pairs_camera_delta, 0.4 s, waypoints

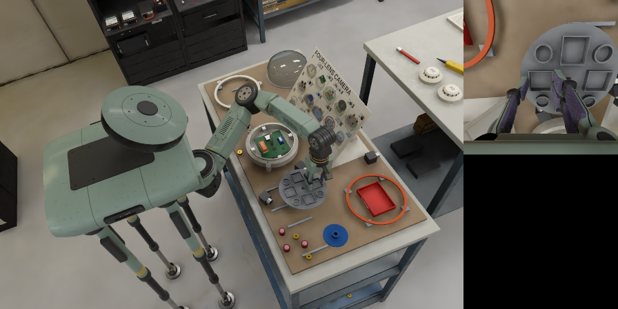R 317 101 1409, 9 62 78, -95 29 -12, 42. Base. Camera 1312, -14 -59 -80

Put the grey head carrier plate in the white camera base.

position x=-61 y=-133 z=+33 rotation rx=+0.9 ry=+0.0 rz=-1.6 grip=-9 | base forward=+0 left=+0 turn_left=+0.0
